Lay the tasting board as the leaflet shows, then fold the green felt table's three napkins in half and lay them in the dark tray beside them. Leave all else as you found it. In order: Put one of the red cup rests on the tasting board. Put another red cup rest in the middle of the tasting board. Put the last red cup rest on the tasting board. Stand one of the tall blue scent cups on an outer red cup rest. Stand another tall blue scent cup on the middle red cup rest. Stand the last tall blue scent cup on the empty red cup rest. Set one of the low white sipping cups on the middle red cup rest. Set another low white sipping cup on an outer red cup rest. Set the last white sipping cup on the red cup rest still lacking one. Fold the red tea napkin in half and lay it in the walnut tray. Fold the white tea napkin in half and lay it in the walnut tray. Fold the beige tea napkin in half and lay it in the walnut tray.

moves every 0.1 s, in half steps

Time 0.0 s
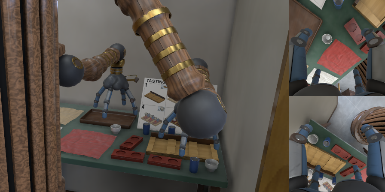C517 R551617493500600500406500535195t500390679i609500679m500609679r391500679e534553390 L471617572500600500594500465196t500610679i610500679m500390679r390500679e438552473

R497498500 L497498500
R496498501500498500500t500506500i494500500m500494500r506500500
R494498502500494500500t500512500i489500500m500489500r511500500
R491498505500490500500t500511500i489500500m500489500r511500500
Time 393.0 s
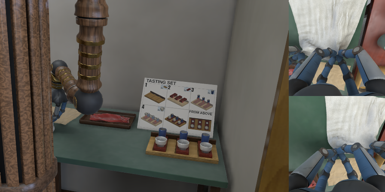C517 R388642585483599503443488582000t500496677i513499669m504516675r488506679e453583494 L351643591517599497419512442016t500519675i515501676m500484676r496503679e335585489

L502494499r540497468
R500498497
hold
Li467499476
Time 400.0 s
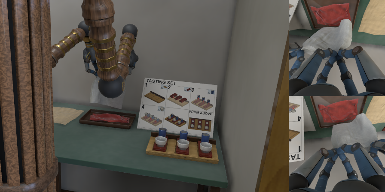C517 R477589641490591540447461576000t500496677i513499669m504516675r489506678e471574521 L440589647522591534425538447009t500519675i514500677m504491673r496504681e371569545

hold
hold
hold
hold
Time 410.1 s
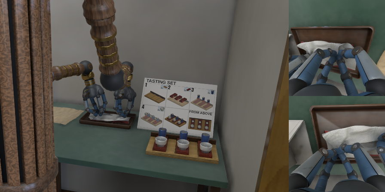C517 R480648634499600500442500582000t500496677i513499669m504516675r489506678e471569530 L443647630530595494421521442009t500518675i514500677m504490673r496504681e369570543

hold
hold
hold
R500502500
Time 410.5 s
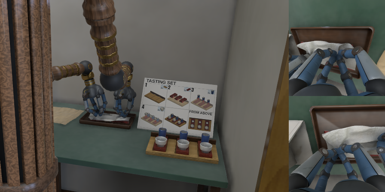C517 R480648634499600500442500582000t500496677i513499669m504516675r489506678e471569530 L443647630530595494421521442009t500518675i514500677m504490673r496504681e369570543

R500506500500500497500
R500506500
R500506500
hold
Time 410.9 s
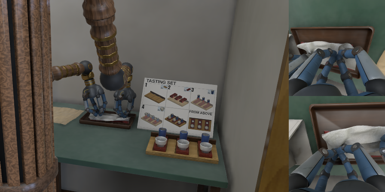C517 R480650635500600500442500582000t500496677i513499669m504516675r489506678e471569531 L443647629530595494421521442009t500518675i514500677m504490673r496504681e369570543

R499500498
hold
hold
L499498498
hold
hold
R499500498
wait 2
R500498500r539495470
R501498502t500515488i492501496m496477485r528496479
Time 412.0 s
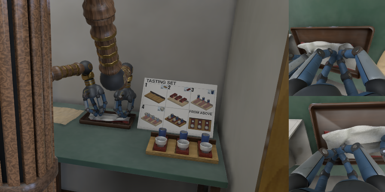C517 R480650635500600500442500582000t500496677i513499669m504516675r489506679e471569531 L443647630530595494421521442009t500518675i514500677m504490673r496504681e369570543

R504498502t500493498i505501504m496496496r504496492
R504498502t500478501i515501509m496511503r485494499
R504496502t500480502i518502510m496516504r481495501
R503496500t500479503i515501508m497518506r481497503
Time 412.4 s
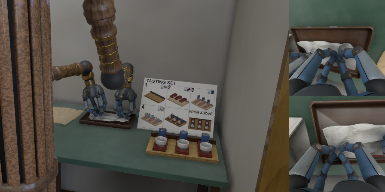C517 R481650636500600500442500582025t500478678i525500676m501523677r479501677e471568532 L443647630530595494421521442009t500518675i514500677m504490673r496504681e369570543

R503496500t500491501i506500503m499508503r491499502
R504498502t500497501m500502501
R504496502t500501500i499500499m500499500r501500500
R504496502
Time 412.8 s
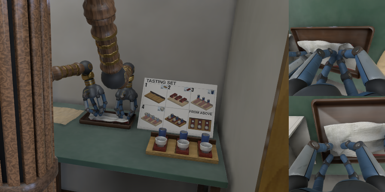C517 R482650637500600500442500582041t500470679i530500679m500531679r469500679e472568533 L443647630530595494421521442009t500518675i514500677m504490673r496504681e369570543

R504496502501502502500
R504498502
hold
hold
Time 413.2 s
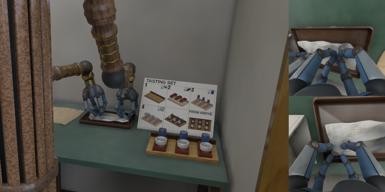C517 R483650637500600500443500582040t500470679i530500679m500530679r470500679e472567533 L443647630530595494421521442009t500518675i514500677m504490673r496504681e369570543

hold
R497488497
R497480497
R499470498500498497500
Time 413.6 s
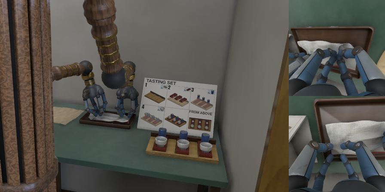C517 R483647637500600500443500582040t500470679i530500679m500530679r470500679e472568533 L443647630530595494421521442009t500518675i514500677m504490673r496504681e369570543

R497460500
R496450495
R497444493
R495442491
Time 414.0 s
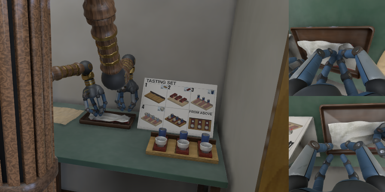C517 R483636637501600501442500582040t500470679i530500679m500530679r470500679e472568532 L443647630530595494421521442009t500518675i514500677m504490673r496504681e369570543

R494444489
R495450491
R495456494
R496466495
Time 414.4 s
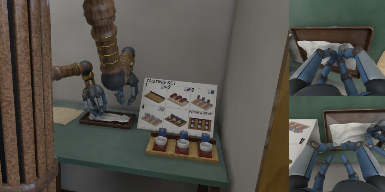C517 R482626635501600501442500582040t500470679i530500679m500530679r470500679e472569531 L443647630530595494421521442009t500518675i514500677m504490673r496504681e369570543

R496476495
hold
R497496497
hold
hold
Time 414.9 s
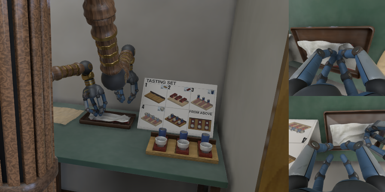C517 R482624635501600500442500582040t500470679i530500679m500530679r470500679e472569531 L443647630530595494421521442009t500518675i514500677m504490673r496504681e369570543

L496496495
L497492493
L494490489501498502500
L493488485501498504500
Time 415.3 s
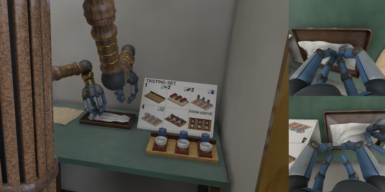C517 R482624635501600500442500582040t500470679i530500679m500530679r470500679e472569531 L442646628529595495422521442009t500518675i514500677m504490673r496504681e369571542

L491484482501500504500
L489480480501500504500
L489482480501500504500
L492486483501500504500
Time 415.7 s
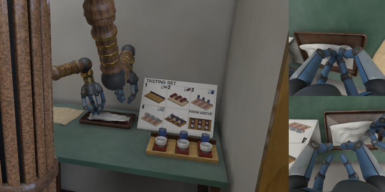C517 R482624635501600500442500582040t500470679i530500679m500530679r470500679e472569531 L441642624526596496421519442009t500518675i514500677m504490673r496504681e367573538

L494490489501500504500
L494494492
L496494495498500501500
hold
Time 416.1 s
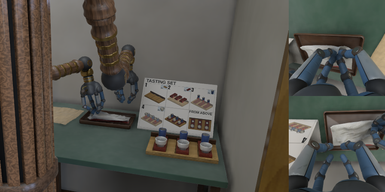C517 R482624635501600500442500582040t500470679i530500679m500530679r470500679e472569531 L440641623524597496421517442009t500518675i514500677m504490673r496504681e367573537

L499498498
hold
Rt500503500i498500500m500496500r502500500
R497502500t500505500i495500500m500494500r504500500
R496508501t500505500m500494500r505500500
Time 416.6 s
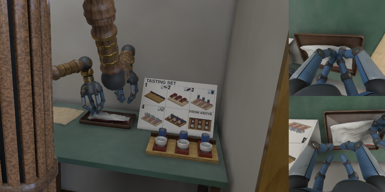C517 R482624635501600500442500582035t500473679i528500679m500527679r472500679e472569531 L440641623524597496421517442009t500518675i514500677m504490673r496504681e367573537

R491516502t500505500i495500500m500494499r505500500
R490522503t500505500i495500500m500494499r505500500
R489528506t500505500i495500500m500494500r505500500
R489532506t500505500i495500500m500495500r505500500
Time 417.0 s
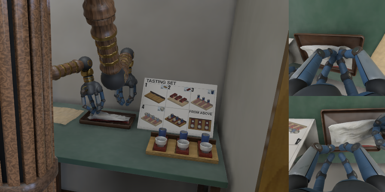C517 R480630636501600500442500582022t500479679i522500679m500520679r477500679e472568532 L440641623524597496421517442009t500518675i514500677m504490673r496504681e367573537

R487536506t500505500i495500500m500495500r505500500
R487536506501500502500t500505500i495500500m500494500r505500500
R488536504t500505500i495500500m500495500r505500500
R490534503t500505500i494500500m500494500r506500500
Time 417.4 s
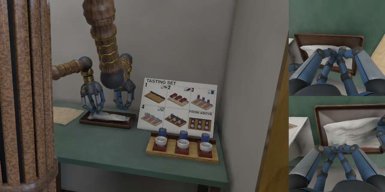C517 R478638638500600500442500582009t500486679i517500679m500514679r483500679e471568533 L440641623524597496421517442009t500518675i514500677m504490673r496504681e367573537

R490536503500502500500t500505500i494500500m500494500r506500500
R491536502t500505500i494500500m500494500r506500500
R493532498t500506499i493500499m500494499r507500499
R496524495i493500499r508500499
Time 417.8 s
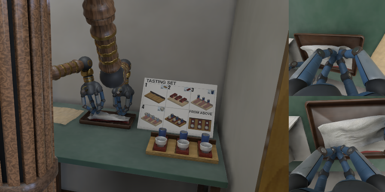C517 R476646638500600500443500582002t500489680i513500681m500511681r487500681e470567534 L440642623524597496421517442009t500518675i514500677m504490673r496504681e367573537

R497518497t500506496i491500495m500491495r509500495
R497512497t500516490i476500485m500475486r523500485
Rt500526483i463500473m500461474r537500473
R497500497t500531479i457500465m500455466r543500466
